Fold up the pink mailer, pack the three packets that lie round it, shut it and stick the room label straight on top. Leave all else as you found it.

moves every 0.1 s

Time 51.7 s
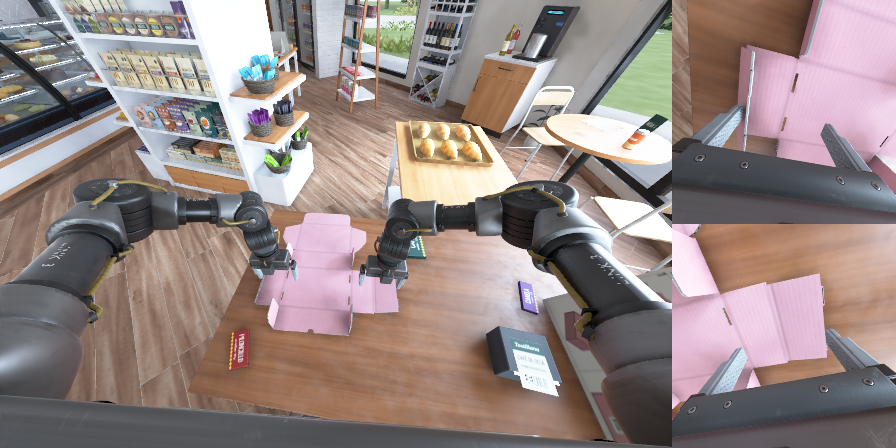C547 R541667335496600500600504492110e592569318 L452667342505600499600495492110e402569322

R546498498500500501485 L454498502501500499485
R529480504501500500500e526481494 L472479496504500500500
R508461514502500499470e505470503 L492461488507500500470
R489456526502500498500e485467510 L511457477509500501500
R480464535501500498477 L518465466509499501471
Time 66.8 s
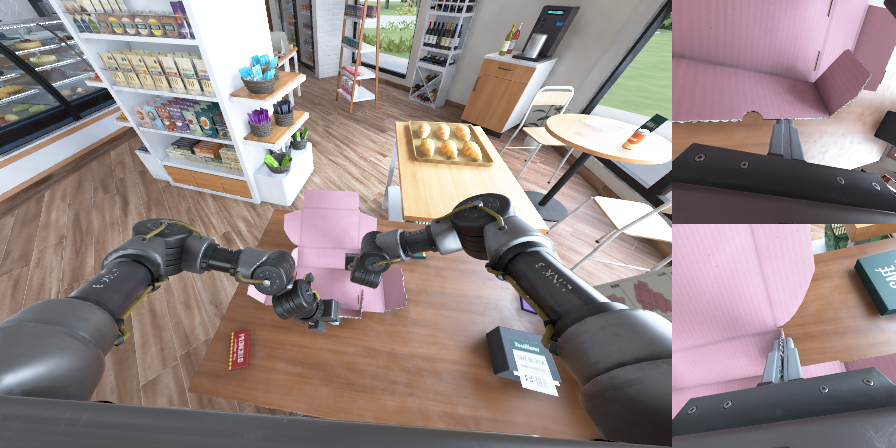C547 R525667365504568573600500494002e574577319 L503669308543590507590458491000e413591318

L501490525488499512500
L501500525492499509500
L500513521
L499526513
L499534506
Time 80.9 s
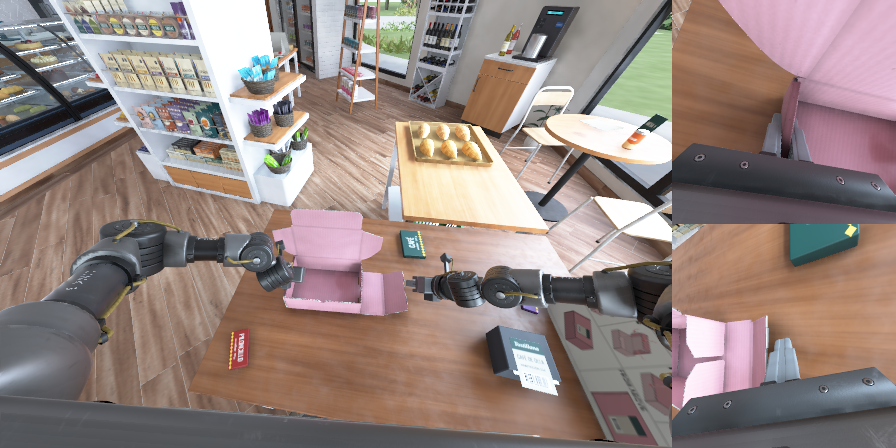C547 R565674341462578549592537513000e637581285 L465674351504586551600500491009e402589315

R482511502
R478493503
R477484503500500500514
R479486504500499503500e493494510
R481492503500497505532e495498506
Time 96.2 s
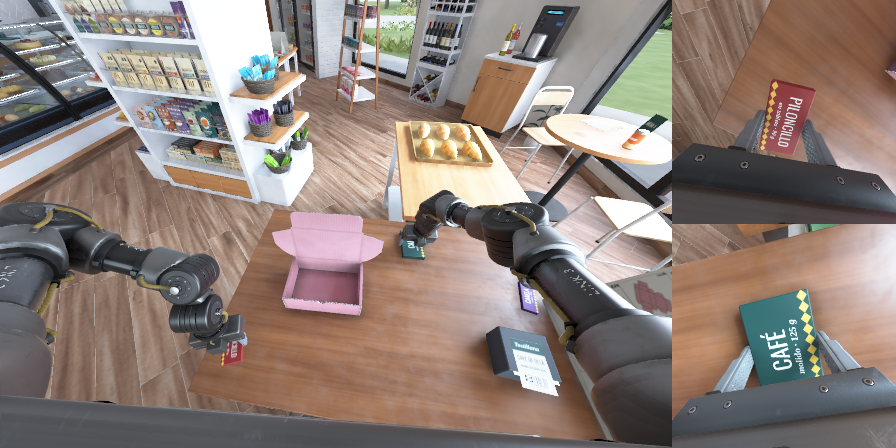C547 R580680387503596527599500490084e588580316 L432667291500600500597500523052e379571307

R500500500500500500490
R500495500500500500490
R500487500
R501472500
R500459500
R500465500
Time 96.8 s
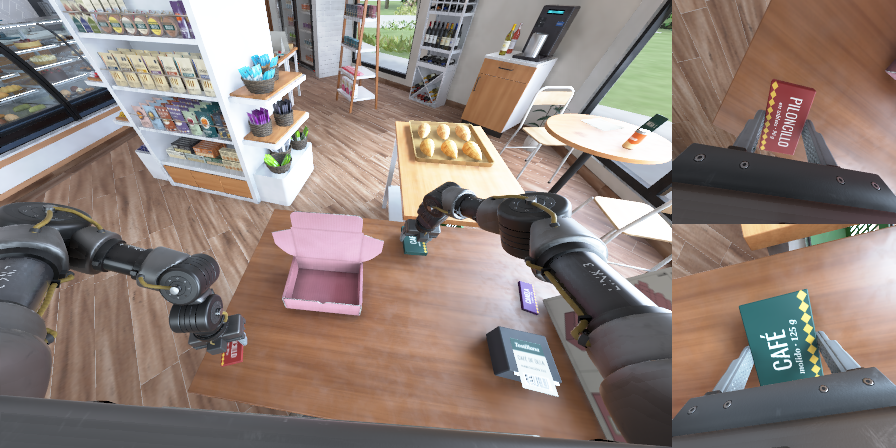C547 R580670387503596528599500490084e594572316 L432667291500600499597500523052e379571307

R500482499
hold
hold
hold
R493490482 L501492502499492499500
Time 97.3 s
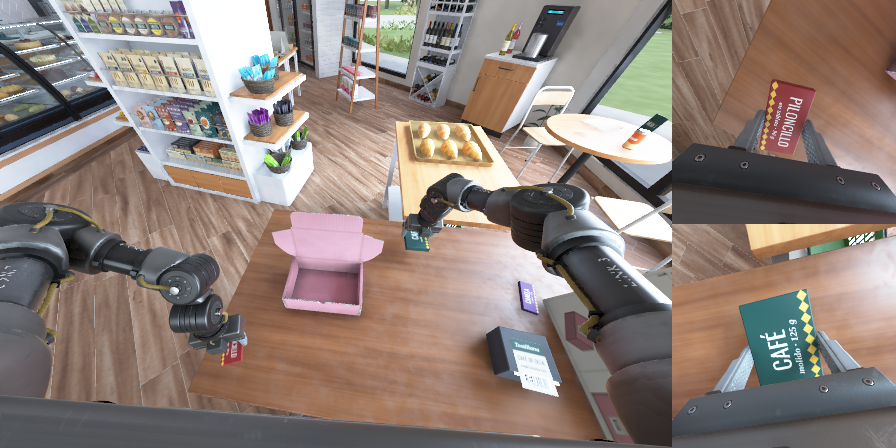C547 R580666387503596527599500490084e596569317 L432667291500600499597500523052e379571307

R486481463 L501486504499484499500
R482480449 L502483509499480498500
R482489444e529488489 L503487511499480498500
R482495442 L504490516498479498500
R481498442 L504493518498479498500
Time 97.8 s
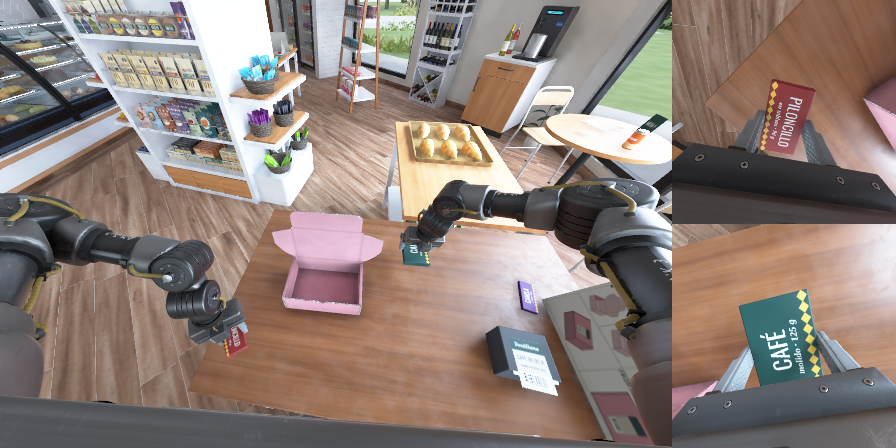C547 R572660364503596528599500490084e612563312 L433661296503600498585498552052e377565307

R480498442 L504495519498479498500
R479496442 L505496518499480498500
R474493444 L505496518499480499500
R469492448e482498510 L504496518499480499500
R460491456 L504497519499479498500e500494501
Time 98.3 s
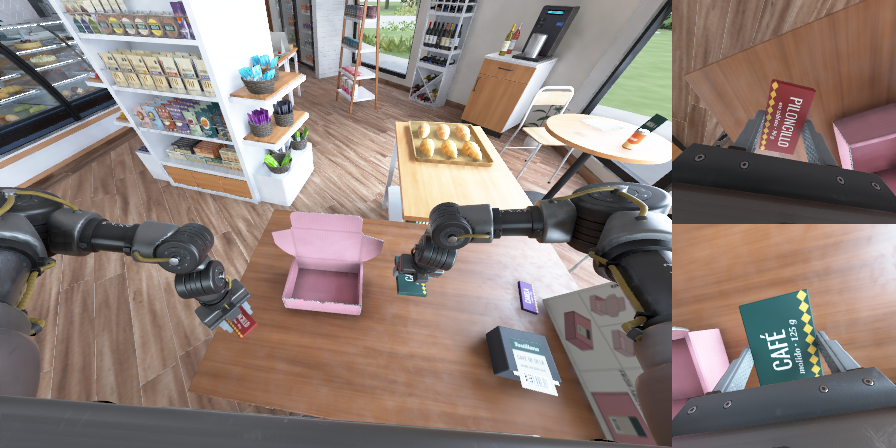C547 R560657337502596528599501490084e612563311 L436658305507600497562498579052e376563307

R453490466e449490524 L504498519499479498500e500494501
R446489480e436485525 L504499519498480498500
R441490491e427479523 L504498519498480498500
R441492502e429481516 L503498518499480498500
R441494509e437487511 L504498518499480498500
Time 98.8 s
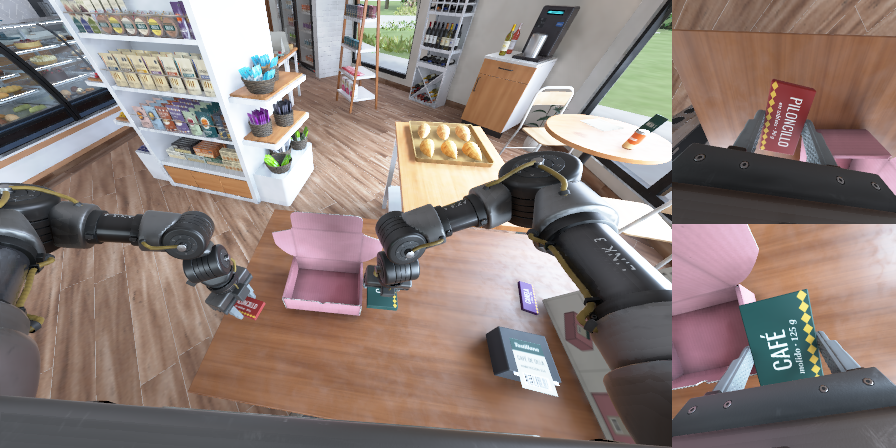C547 R537653327503596528599500490084e583556322 L438658313511599497534499594052e377561307

R442497516 L504499515499483498500
R443500520 L504499512499488499500
R446506522 L502499507500492499500
R451513521500499500500 L501499504
R468526514 L500499501500498500500
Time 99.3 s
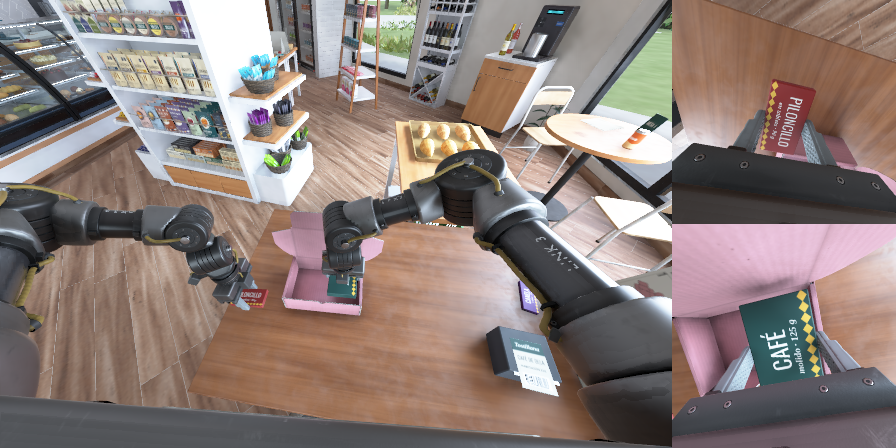C547 R506654337503596527599500490084e557558322 L439657320514599499511500599052e377561307

R488537506
R500545500
R503545500
R502538499
R501528499
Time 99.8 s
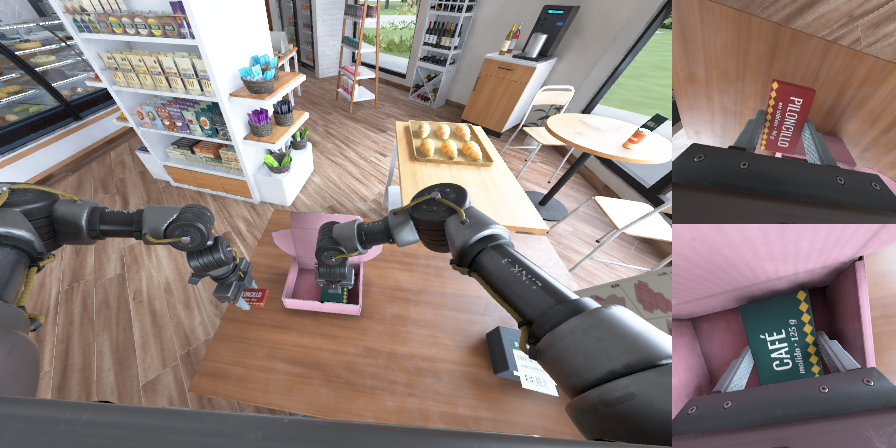C547 R503672339503596527600500490084e551573319 L439657320514599498510500599052e377561308

R501517499
R501510500501500500513
R501504500
hold
hold
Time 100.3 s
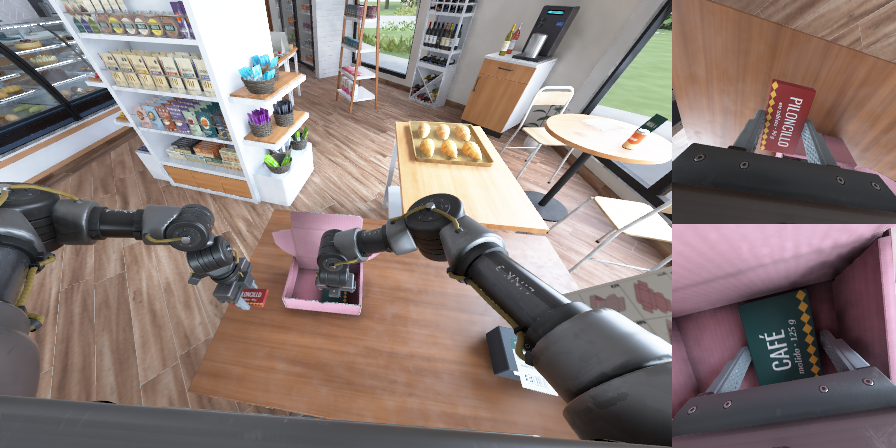C547 R503679339503596528600500490097e551577318 L439657320514599499510500599052e377561308

hold
hold
hold
hold
hold
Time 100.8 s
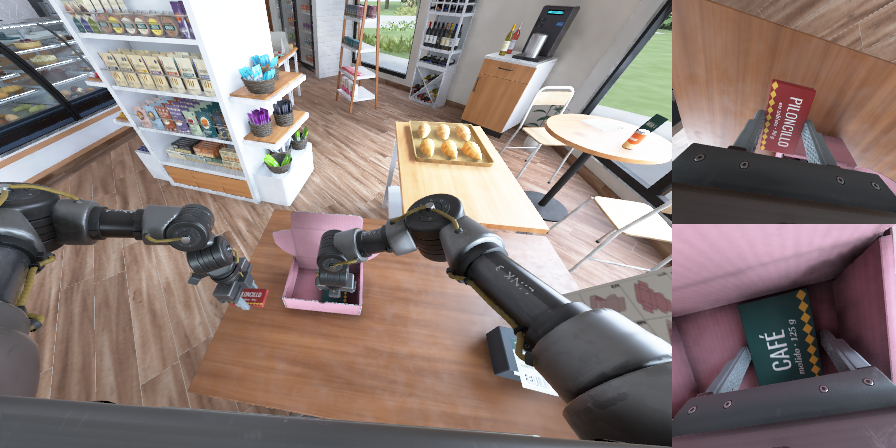C547 R503679339503596528600500490097e551577318 L439657320514599498510500599052e377561308

R500480500
R500459500
R500446500
R504450498499501500500
R521460494499502500500
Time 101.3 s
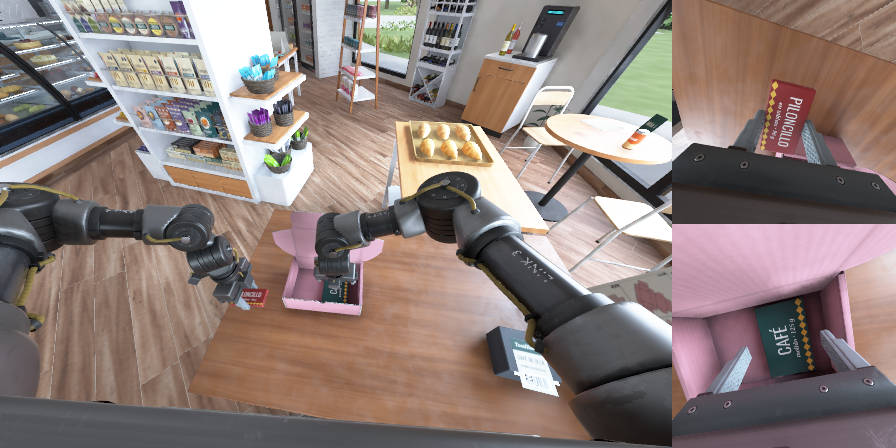C547 R503662339503596528600500490097e554565321 L439657320514599498510500599052e377561308

R540474488499503500495 L503498501
R554487486500503500500 L518490506
R560495487500503500500e553491501 L536483511
R562499490500503500500 L551485514
R562501492499504500495 L555493513
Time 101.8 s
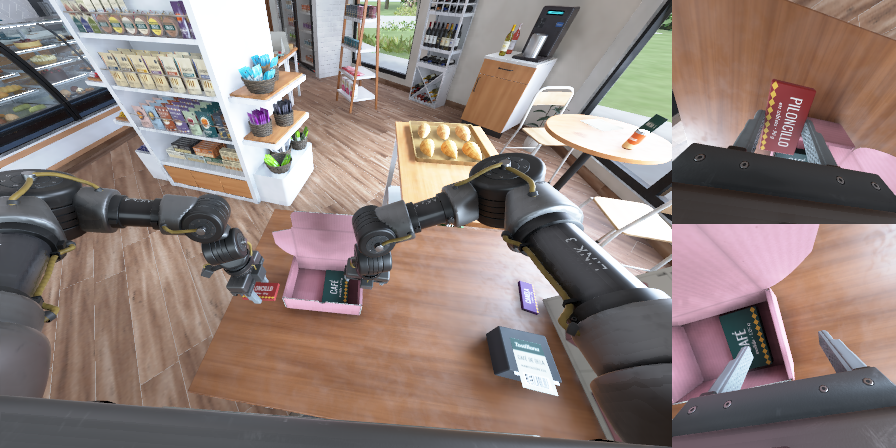C547 R525654333504596528599500486092e578558322 L448653323514599499510500599052e387559315

R560501493499504500500 L558499512e554502529
R559502495499503500500 L557500510e554501525
R560502496500503500500 L557497510e554501521
R560502498500503500494 L556495511e554499517
R561502499500503500500 L556495514
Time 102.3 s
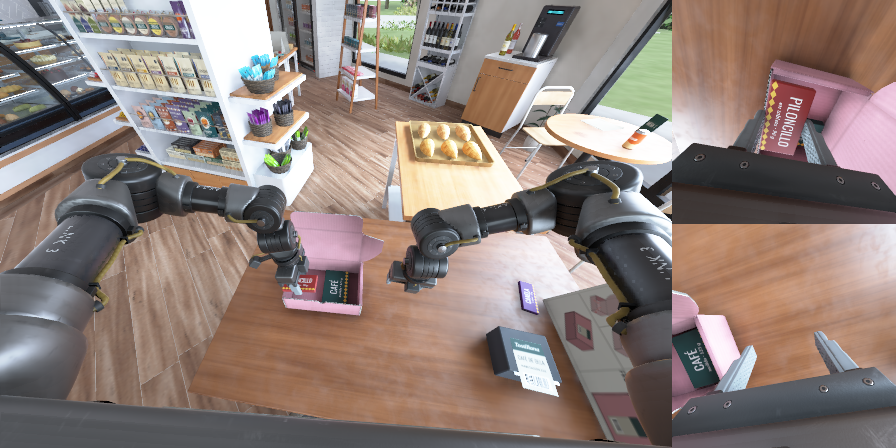C547 R558655330505596527598501480081e607558314 L479652329514599498510501599052e414560327

R560502500500503500500 L555498516
R559502500500504500500e552495467 L552505519
R559501501499504500495 L547513519
R559500502500503500500 L529523512
R559500502500503500500 L511531505
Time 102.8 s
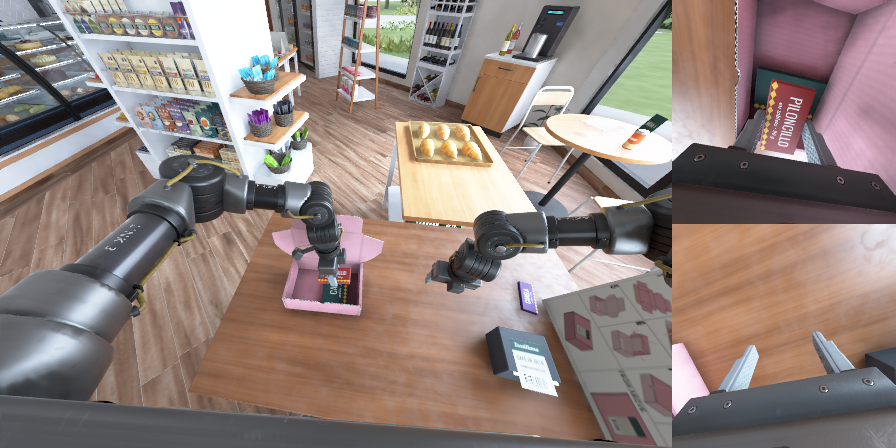C547 R585657331506597525597501474076e632556297 L502655337513599498510501599052e438564330

R559499502500503499500 L500536500
R558498503500503499495 L497535500
R559498503500503500500e526493465 L498529500
R560498503500503500500 L499521500
R560498502500503500500 L500513499
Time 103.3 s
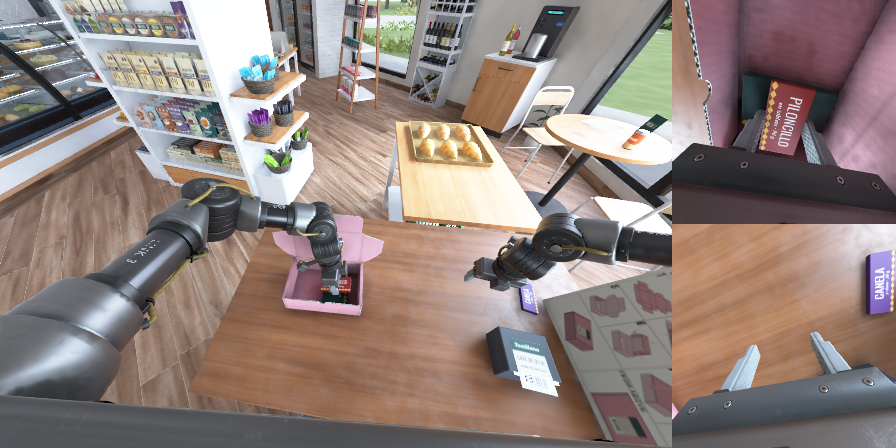C547 R618656332508597525595500469071e648554279 L503672337514599498510500599052e441575327

R559497501500504500495 L500507500500500500513
R559496501500504500500 L500503500
R559496501500503500496
R560498500500503500500
R558499499500503499500
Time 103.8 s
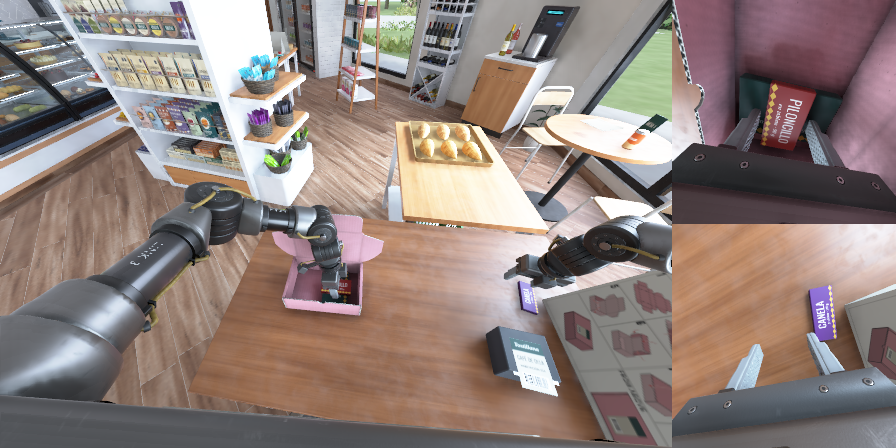C547 R644655332508597524593501464062e655553266 L503674337514599498510500599065e441576327

R548501499500503499500
R535502498
R521504499 L499500500
R510505499500501500500
hold
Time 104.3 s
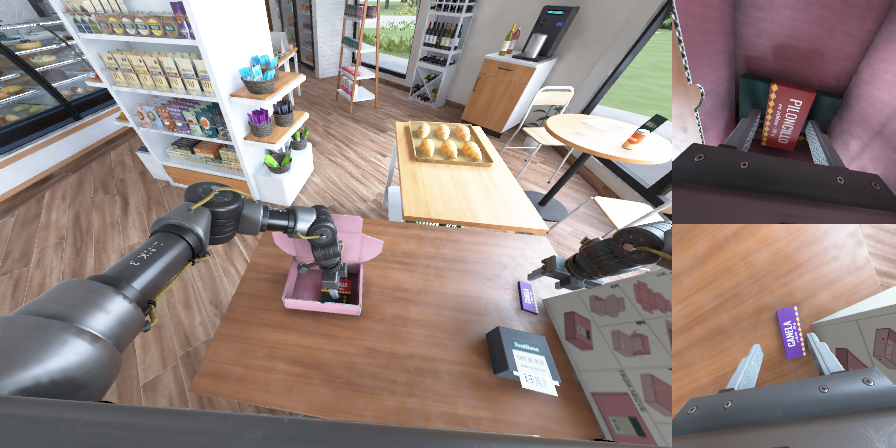C547 R663656332509597523592500461062e656555264 L503674337514599498510500599065e441576327

hold
hold
hold
R502517499500500499497 L500484500e498485504
R504534499 L499468499501500500500
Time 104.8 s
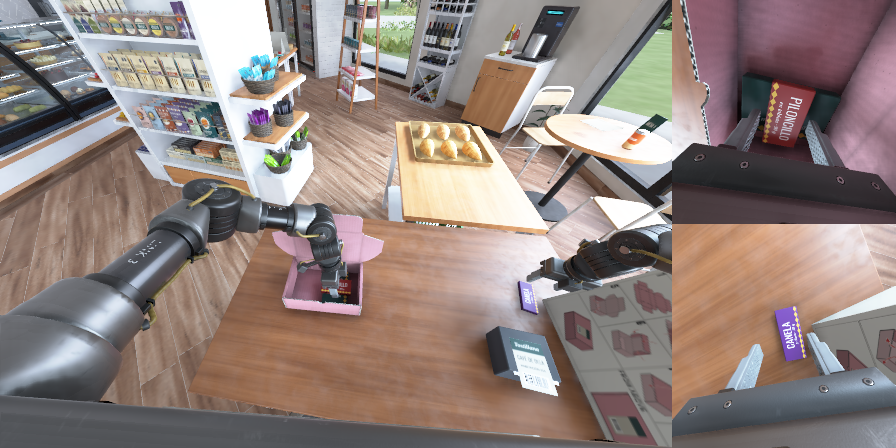C547 R664661331510597523592500461062e655556265 L503670337514599498510500599065e441574328

R504545498 L499458500
R504543499501500500500 L498460498500502498500
R502536499 L492466492499515492500
R500526499 L484474484498529486493
R499515499 L475482479498537482500
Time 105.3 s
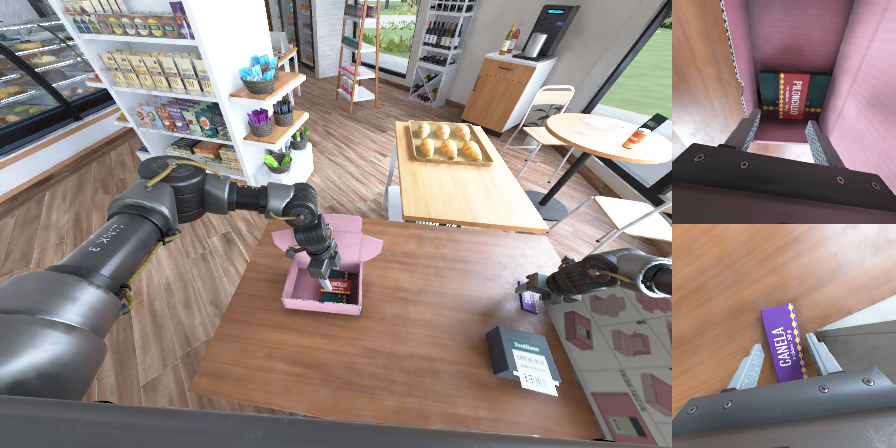C547 R665678331510597524592500461059e650567270 L500654334522597495528498596065e428563329

R498508500500500499460 L470488479499538481500
R500503500501500499460 L468491482504537479500e438500484
R500502500500500500460 L468493485509535477493e437501479
L466493488512534476500
R500499500500500500460 L465494490513532476500
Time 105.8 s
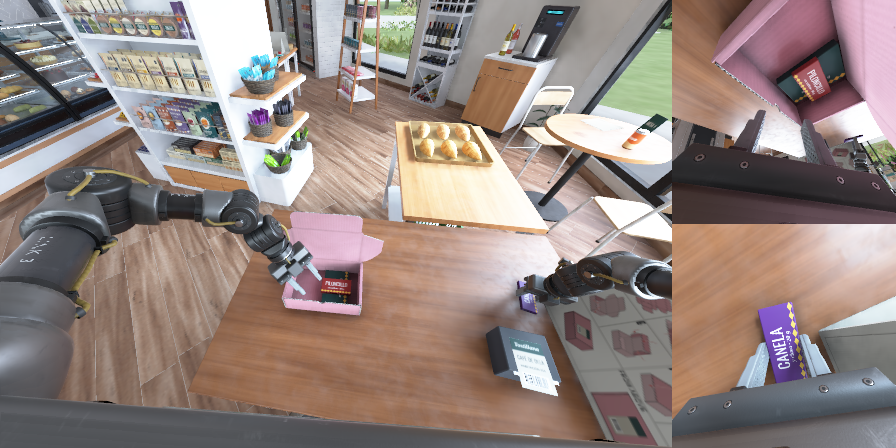C547 R665680331510597524592500461043e650568271 L483649326550584481577467555051e398563321

R500499500500500500490 L463494496517531476500
R500500500500500500490 L463495500521529477493
R500500500500500500490 L464494504525527477500
R500499499 L465494507526526477500
R500493499 L465494512527525479500
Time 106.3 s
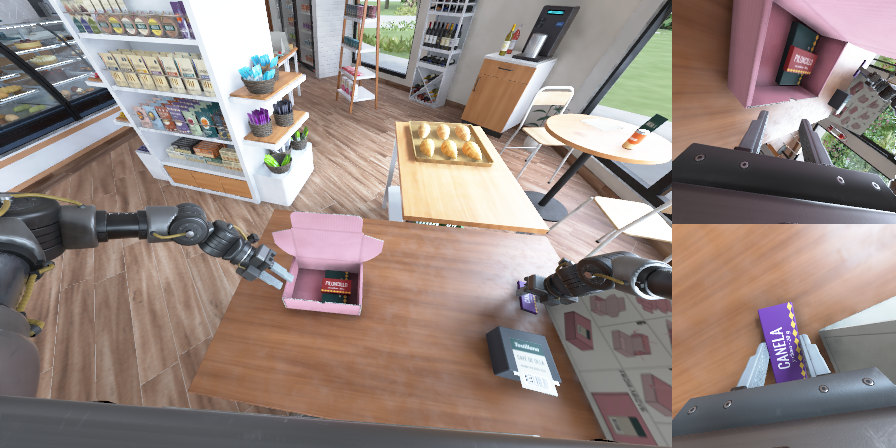C547 R666680331511597524592500461043e650568271 L467646326569569481571430503044e375564306

R500484500 L466494517529523480493
R498470502 L469494521531521481500e486497486
R497460502 L471494523533520481500
R497469501 L474493527534520482500
L477494530534519483493
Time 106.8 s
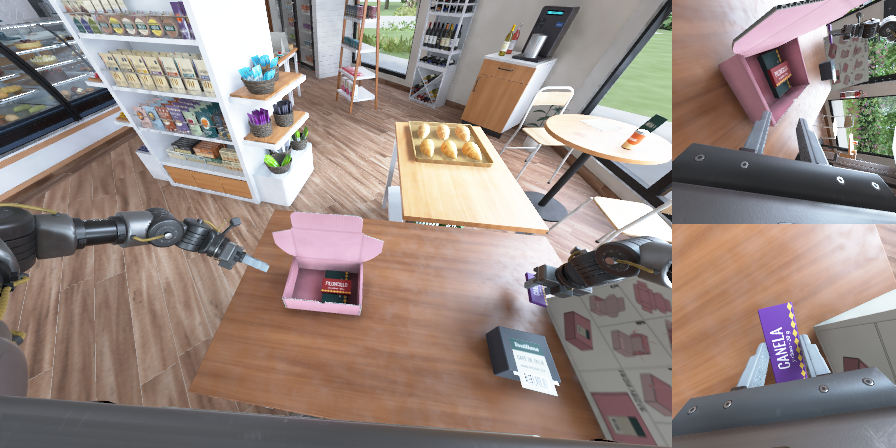C547 R665666332511596524592500461043e654561267 L450643338585551485531430435030e369564300

L482495535536517484500
L487495537537515486495
L491495538538514487500
L495494537537514488500
L499496531531511490500
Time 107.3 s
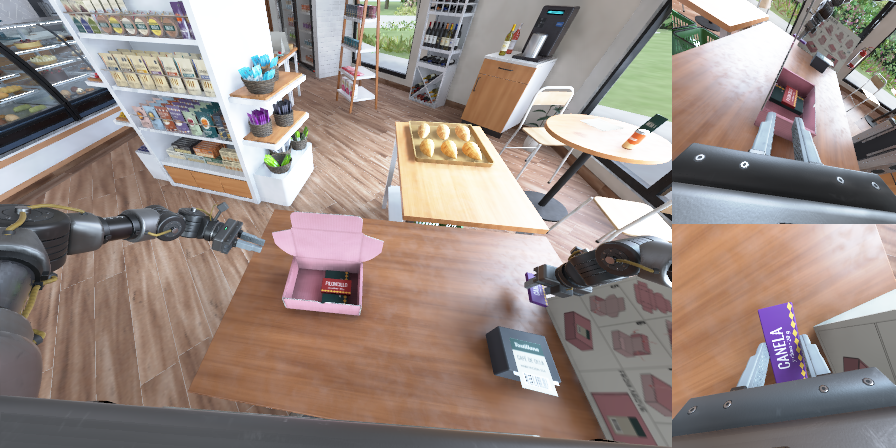C547 R665667332511597524592500461043e654560267 L445640355591539490500475403025e375569304

L503498523523508493500
L504500514515505495500
L503500509509503497500
hold
hold
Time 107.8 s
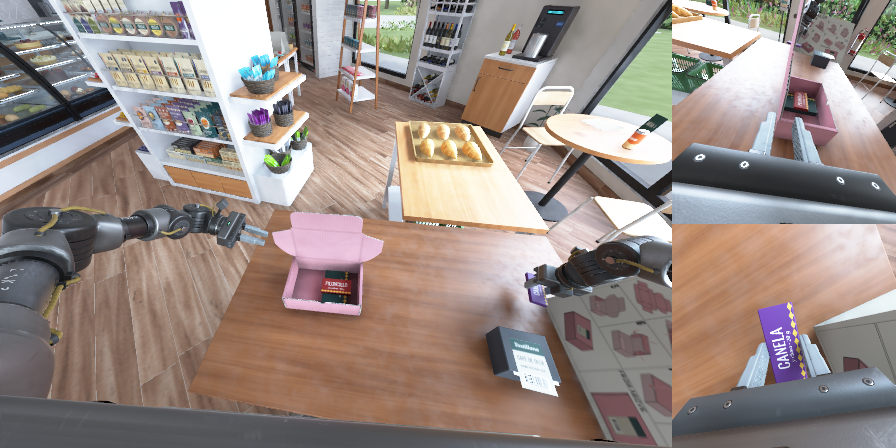C547 R665667332511597524592500461043e654560267 L446640362594534491490501401025e380574307

hold
R480491502501499500500
R459484503501497500500
R444485504501497500500
R440493502501497500500e495496512
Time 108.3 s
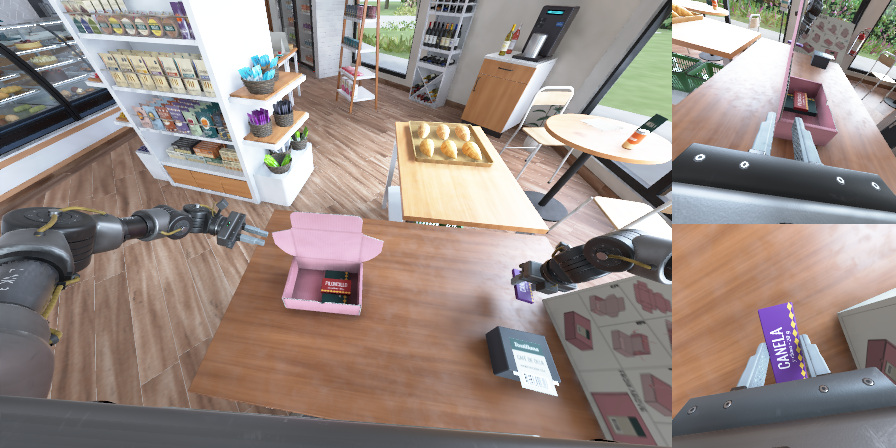C547 R648662333510596526593500463043e654558266 L446640362594534491490500400025e380574307

R439498502501497500500
R439499501501497500500
R440499499501497500500
R439498498501497500500
R439497498501497500500
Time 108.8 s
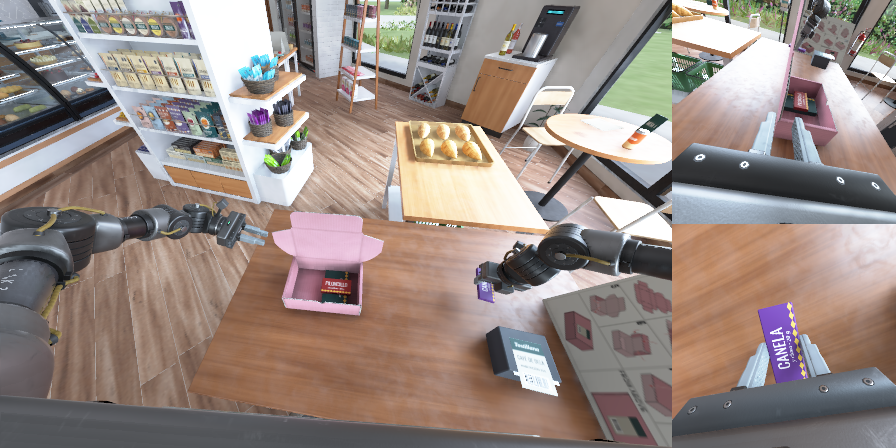C547 R618661333509595528595500468043e649559276 L446640362594534491490500400025e380573307

R438497498501496500500e477502534
R439497498502496500500e473502536
R440496498
R440495497501497500500
R439494498501497499500
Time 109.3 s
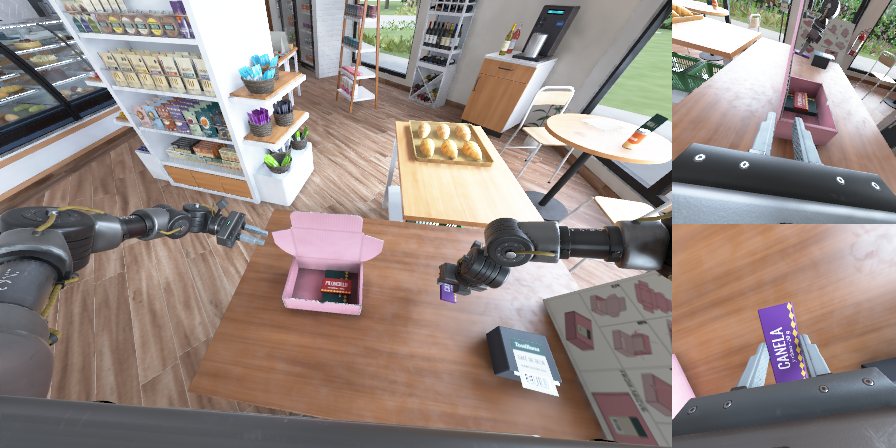C547 R588658332508595532597501474043e636560294 L446639362594534491490500400025e380573307

R439494497501497499500
R438493498501497500500e445498541
R439492499501497500500e443496538
R439492500501497499500
R440493500501497499500e433493531
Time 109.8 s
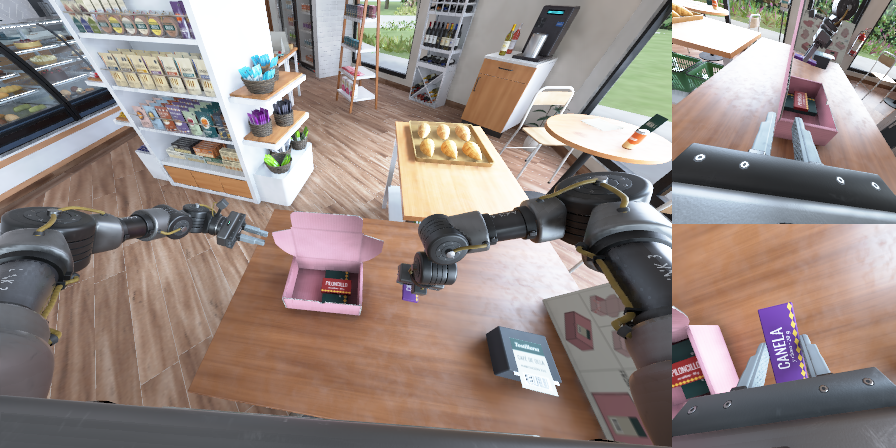C547 R557655331507594534598500479043e609561313 L446640362594534491490500400025e380573307

R439492502501497500500e430486526
R440492503502497500500e432486520
R439492503501497500500e431483515
R440493505501496500500e434485508
R441494507501496499500e439491504
